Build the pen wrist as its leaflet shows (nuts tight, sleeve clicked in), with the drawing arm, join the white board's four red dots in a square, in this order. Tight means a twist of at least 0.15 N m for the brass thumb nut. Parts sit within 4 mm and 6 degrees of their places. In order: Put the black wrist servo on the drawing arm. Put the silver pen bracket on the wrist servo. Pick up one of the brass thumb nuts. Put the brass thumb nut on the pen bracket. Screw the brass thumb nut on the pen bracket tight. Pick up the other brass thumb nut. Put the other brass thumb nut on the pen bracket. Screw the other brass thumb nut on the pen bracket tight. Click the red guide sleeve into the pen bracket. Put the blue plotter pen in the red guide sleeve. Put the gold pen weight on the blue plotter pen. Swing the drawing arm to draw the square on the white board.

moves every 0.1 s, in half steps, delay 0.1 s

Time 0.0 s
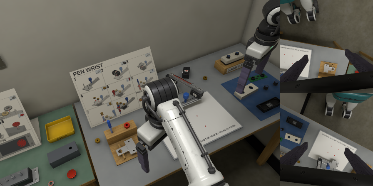C545 R589641394500600500426500432128e658597377 L503650330500600500427500432128e532608265

hold
R500496500 L500496500
R500484500e500484500 L500484500e500484500
R500470500e500468500 L500470500e500468500
R500458500e500460500 L500458500e500460500
R500448500e496460499 L500448500e503458505
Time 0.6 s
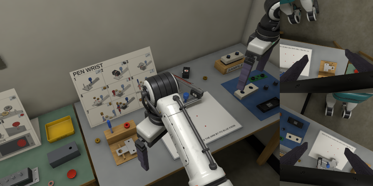C545 R589636394500600500426500432128e658594377 L503645330500600500427500432128e532605266

R500452500e496460499 L500452500e501458503
R500462500e500460500 L502460501e500460500
R500462500e500460500 L500460500e500460500
R500460500e500460500 L500460500e500460500
R500460500e500460500 L500462500e500460500
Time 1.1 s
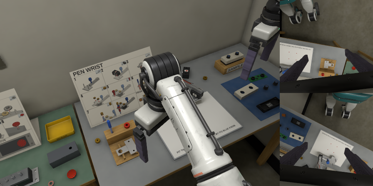C545 R589624394500600500426500432128e657583377 L503633330500600500427500432128e532593266

R500462500e502460501 L500462500e498460499
R500460500e500460500 L500460500e500460500
R500464500e502460501 L500464500e499460497
R500474500e506460502 L500474500e497462495
hold
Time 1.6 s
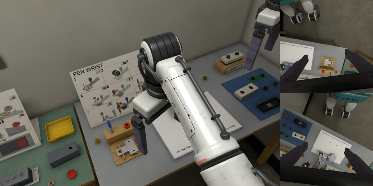C545 R589614394500600500426500432128e658572377 L503622330500600500427500432128e532582266

hold
hold
hold
hold
L500498500 B501500500
B507500500
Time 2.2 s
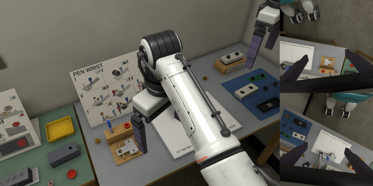C545 R589613394500600500426500432128e658569377 L503622330500600500427500432128e532580265

B519500501
B533500502
B546500503
B554500503
B559500503
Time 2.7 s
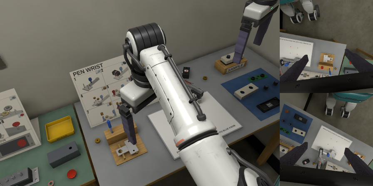C545 R582613401500600500427500432128e649569387 L497622337500600501427500432128e523580275

B560500503
B558500503
B552500503
B543500502
B532500502
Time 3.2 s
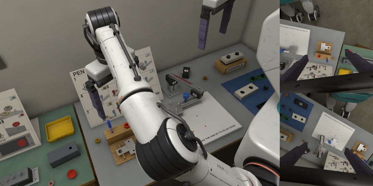C545 R556613427500600500427500431128e626569410 L472622361500600500428500431128e502580297

B519501501
B507501500
hold
hold
hold
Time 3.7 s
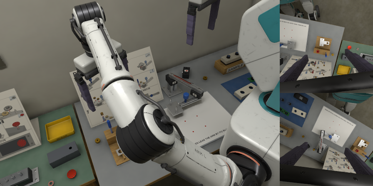C545 R549613433500600500428500431128e619569417 L465622367500600500428500431128e495580303

hold
hold
hold
R501492504500516500469e496502505
R500488513500530500500e495506511
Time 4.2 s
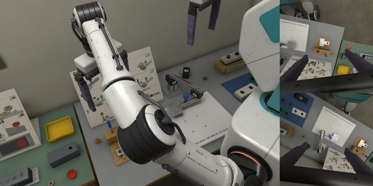C545 R550613433500600500428500431128e619569417 L465622367500600500428500431128e495580303

R502502528500536500500e497512522
R502522540500536500500e503516532
R503536545500536500500e507522540
R503542543500536500500e510526543
R502546540500536500500e508524540
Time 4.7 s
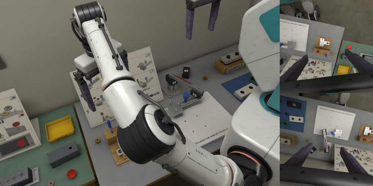C545 R550616441500600500409500458097e619573424 L465622367500600500428500431128e495580303

R502546540500536500500e510524536
R503546539500536500500e508524534
R503548539500536500500
R503548539500536500500
R501548536502536501500e506522527
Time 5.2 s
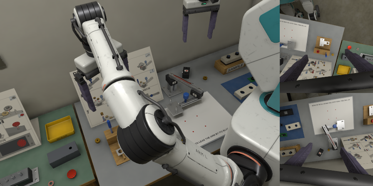C545 R551627451500600500401500488097e621579434 L465622367500600500428500431128e495580303

R501548536502536501500e506524529
R501550536500536500500e504526528
R501550536500536500500e504528528
R503550537500536500500e503526524
R504548535500536500500e505528525
